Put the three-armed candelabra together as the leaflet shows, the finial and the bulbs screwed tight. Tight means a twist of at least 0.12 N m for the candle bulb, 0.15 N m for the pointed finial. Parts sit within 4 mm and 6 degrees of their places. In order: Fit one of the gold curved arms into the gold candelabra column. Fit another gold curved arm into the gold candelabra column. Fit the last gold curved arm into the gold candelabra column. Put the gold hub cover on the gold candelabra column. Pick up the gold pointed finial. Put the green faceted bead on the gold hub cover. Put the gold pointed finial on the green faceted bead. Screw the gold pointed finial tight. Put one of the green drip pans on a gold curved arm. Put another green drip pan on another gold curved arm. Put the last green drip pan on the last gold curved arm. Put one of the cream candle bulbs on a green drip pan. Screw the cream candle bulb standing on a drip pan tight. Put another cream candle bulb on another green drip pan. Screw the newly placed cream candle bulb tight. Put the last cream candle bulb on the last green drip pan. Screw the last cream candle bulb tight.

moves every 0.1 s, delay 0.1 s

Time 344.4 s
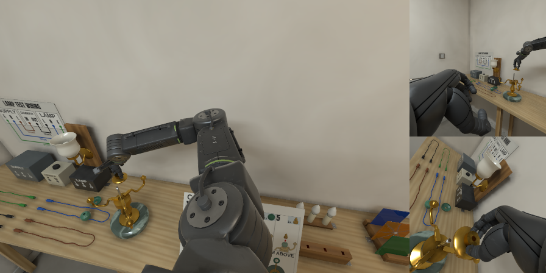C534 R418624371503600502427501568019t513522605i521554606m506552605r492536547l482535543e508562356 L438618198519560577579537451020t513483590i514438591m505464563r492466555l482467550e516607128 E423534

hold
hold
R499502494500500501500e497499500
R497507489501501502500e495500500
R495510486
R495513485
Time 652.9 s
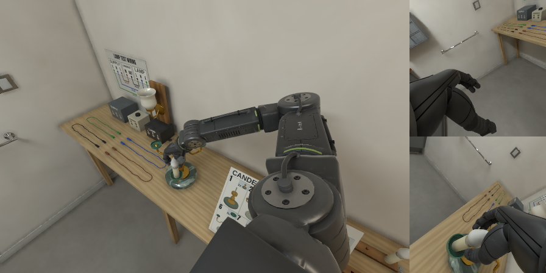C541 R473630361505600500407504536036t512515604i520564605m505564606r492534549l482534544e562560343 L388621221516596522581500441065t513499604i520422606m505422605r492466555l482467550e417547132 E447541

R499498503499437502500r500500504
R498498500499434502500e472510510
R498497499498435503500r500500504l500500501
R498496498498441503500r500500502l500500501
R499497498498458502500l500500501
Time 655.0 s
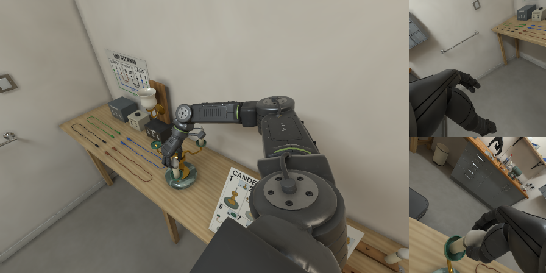C541 R473630362501600502428502430024t512520604i520557605m505557605r492534554l482533548e550564347 L388621221516596522581500441065t513499604i520422606m505422605r492466555l482467550e418546132 E447541

R502499499501550500500r500500498
R502499499501560500500r500500498l500500498
R502498499500563501500
R501498498500562502500r500500498l500500498
R501498498500560503500
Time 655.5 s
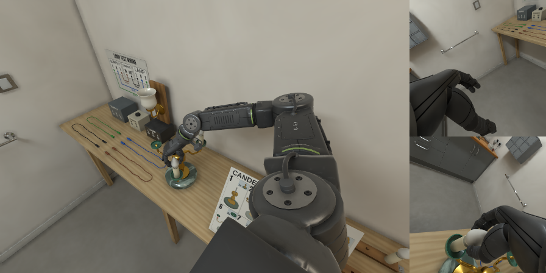C541 R473630363504600502401504488022t512521604i521557605m505556605r492534551l482533546e560560344 L388621221516596522581500441065t513499604i520422606m505422605r492466555l482467550e418546132 E447541

R500498498501560502500m500488496r500500498l500501498
R500497499502558502500e494502503
R500497500502556502500t509522493i497489497m500487495r500501498
R500496501503544502500
R500496500502528502500t514521494i497488497l500501499
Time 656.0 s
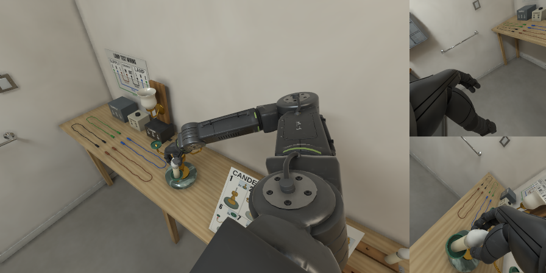C541 R473630362504600499418504558021t506523603i522556605m505557606r492534549l482534544e562560344 L388621221516596522581500441065t513499604i520422606m505422605r492466555l482467550e418546132 E447541

hold
hold
Rt515521493i497487496r499501499
hold
R499496498501503500500
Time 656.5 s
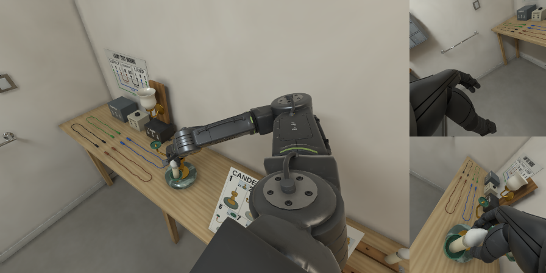C541 R473630362501600499440501580020t507523603i521557605m505555605r491535547l482535543e559561344 L388620221516596522581500441065t513499604i520422606m505422605r492466555l482467550e417546131 E447541

R499496498501514500500t515521492i496486495r500501500
R499496498501525500500
R499496497500530500500t516521492
R498496496501528500500m499492496
R497496496501520500500i498485495m499495498
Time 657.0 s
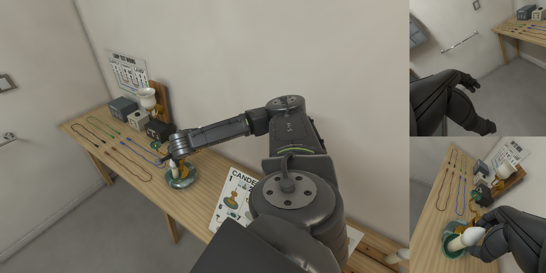C541 R473630362501600499461502592015t510525603i519557605m505549603r491536547l482535543e555563345 L388620221516596522581500441065t513499604i520422606m505422605r492466555l482467550e417546131 E447541

Rt511519493m500500501
Rt509516494i499487496m500499500
Rt505518494i500487496m500496499
hold
Ri499486496
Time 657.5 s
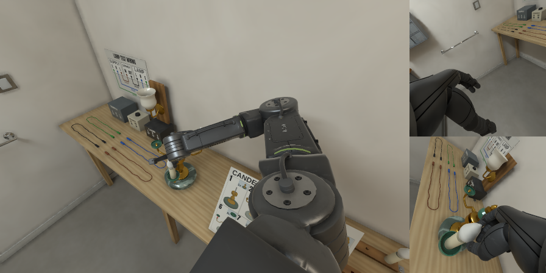C541 R473630362501600499474501596009t516527603i519554605m504544601r491536547l482535543e552565346 L388621221516596522581500441065t513499604i520422606m505422605r492466555l482467550e417546132 E447541

Rt502508497i499493498m500501500
Rt500499500i499500500m500503501
Rt501498500i500502500m500504501
Rt501498500i500502500m500504501
Rt502498499i500502499m500503500
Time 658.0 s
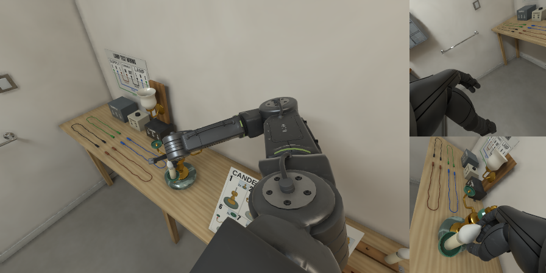C541 R473630362501600499474501597013t514525604i519556605m504546602r491536547l482535543e552565346 L388621221516596522581500441065t513499604i520422606m505422605r492466555l482467550e417546131 E447541

Rt502498499i500503499m500504500
Rt501491500i500510500m500513502r500500502l500500501
Rt500486501i501514500m501517503r500500503l500498504
Rt498487501i501511500m501515503r500497504l500499503
Rt498494501i501503500r500498505l501499505
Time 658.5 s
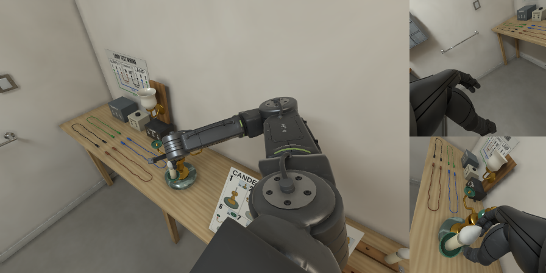C541 R473629362501600500474501596038t515514604i519568605m505561604r491536549l481534545e552565346 L388621221516596522581500441065t513499604i520422606m505422605r492466555l482467550e417546132 E447541

Ri501498500m500504500r500500503l501499503
Rt499501500m500502500r500501503l501499503
Ri500498500r500500502
Rr500499502l500500501
Rl500500501
hold
R501498499
hold
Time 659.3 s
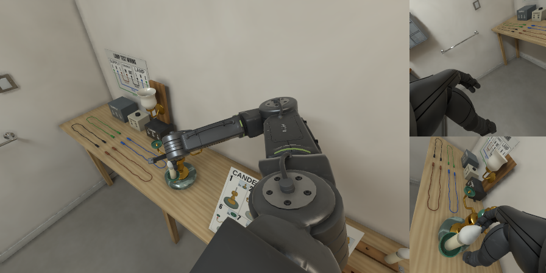C541 R473629362501600500474501596044t513511604i520568605m505567605r492534555l482533550e552565346 L388621221516596522581500441065t513499604i520422606m505422605r492466555l482467550e417546132 E447541

R501497500
hold
hold
hold
R500499499t500501500i500499500
R497500498t500503500i500498500m500499500
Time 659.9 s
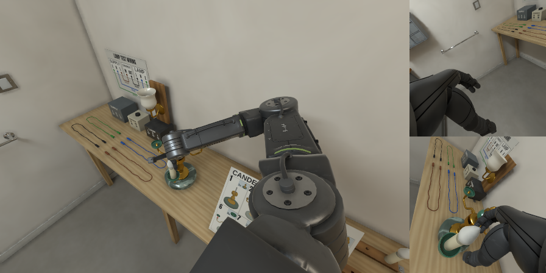C541 R473629362501600500474501596044t513511604i520568605m505567605r492534555l482533550e552565346 L388621221516596522581500441065t513499604i520422606m505422605r492466555l482467550e417546132 E447541

R493500497t500511499i500495500m500495499r500500499l500500499
R490501497t500504500i500499500m500499500r500500501l501500500
R489501497500499500500t500499500
R493501498500494500500m500501501r500500501
R497500499500488500500
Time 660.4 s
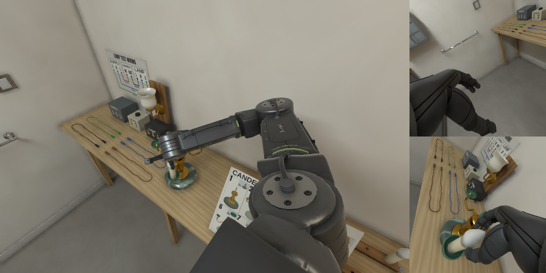C541 R470629361501600500474501596036t513516604i520565605m505565605r492534556l483533550e550566347 L388621221516596522581500441065t513499604i520422606m505422605r492466555l482467550e417546132 E447541

R500499499500482500500
R501499499500479500500
R502499499500477500500
R502500499500476500500
R502500500500475500500
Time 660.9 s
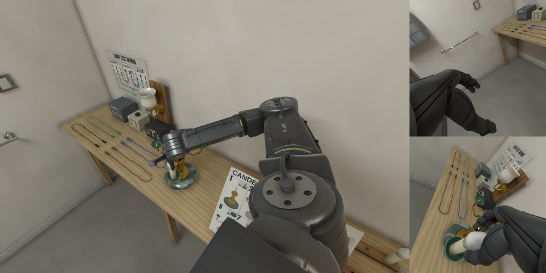C541 R469629361502600500452501588040t513513604i520566605m505565605r492534556l483533550e553564346 L388621221516596522581500441065t513499604i520422606m505422605r492466555l482467550e417546132 E447541

R501499500500475501500
R501499500500475501500
R501499499500475501500
R502499499499475500500
R502499499499476500500
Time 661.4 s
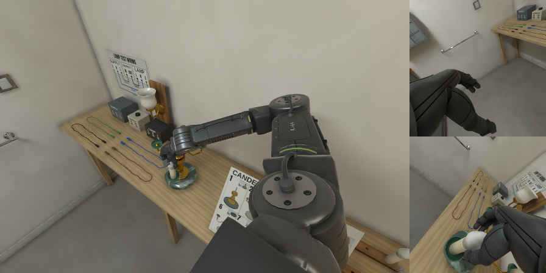C541 R469629361502600500427501569040t513513604i520566605m505565605r492534556l483533550e558562345 L388621221516596522581500441065t513499604i520422606m505422605r492466555l482467550e417546132 E447541

R501499500500478500500
R501499500500480501500
R501499500500486501500
hold
hold
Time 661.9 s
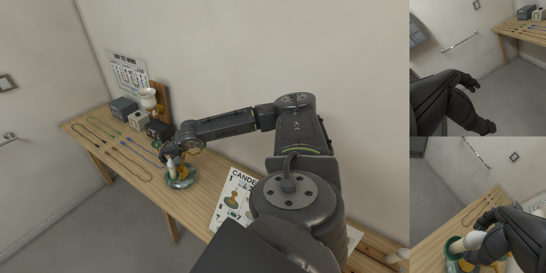C541 R469629361502600500409501541040t513513604i520566605m505565605r492534556l483533550e561560344 L388621221516596522581500441065t513499604i520422606m505422605r492466555l482467550e417546132 E447541

hold
hold
hold
Rt500505500i500495500m500495500
hold
Rt500505500m500495500
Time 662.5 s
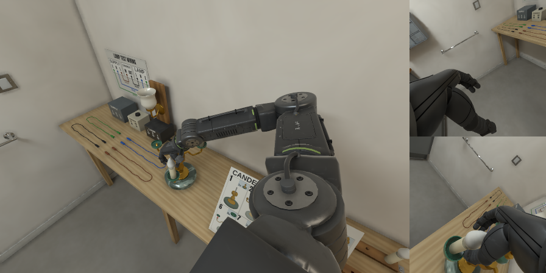C541 R469629361501600500408501539036t513515604i520564605m505563605r492534556l483533550e561560344 L388621221516596522581500441065t513499604i520422606m505422605r492466555l482467550e417546132 E447541

Rt500504500i500496500m500495500
Rt500504500i500496500m500495500
Rt500499500i500496500m500495500
Ri500498500m500500499
Rt501510498i500497499m500495498r500500499l500500499
R501500499t502521495i499493498m500491496r500500497l500500498
Rt502526492i499489497m500487495
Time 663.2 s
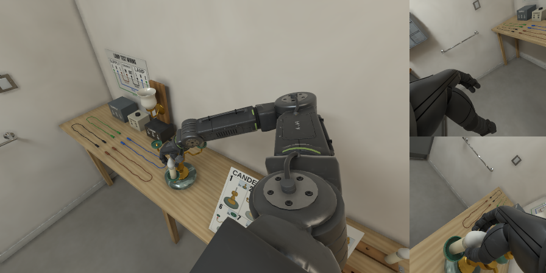C541 R469629361501600500408501539027t513518604i520558605m505558605r492534556l483533550e561560344 L388621221516596522581500441065t513499604i520422606m505422605r492466555l482467550e418546132 E447541

Rl500500498
Rt502524492i498488497m499486495r500500498l501500498
Rr500500498
Rr500500498l501500498
hold
Rm500487495r500500498l500500498
hold
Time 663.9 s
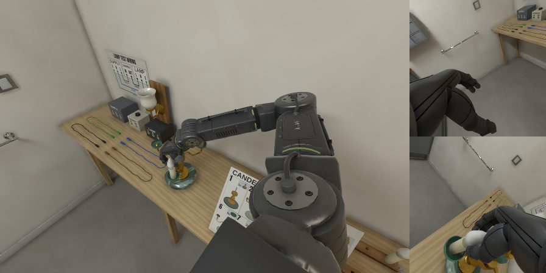C541 R469629361501600500408501539024t513520604i520557605m505557605r492533550l483533545e561560344 L388621221516596522581500441065t513499604i520422606m505422605r492466555l482467550e417546132 E447541

hold
R501500500500509500500r500501498l500501499
R501500500500516500500
R501499500501516500500
hold
hold
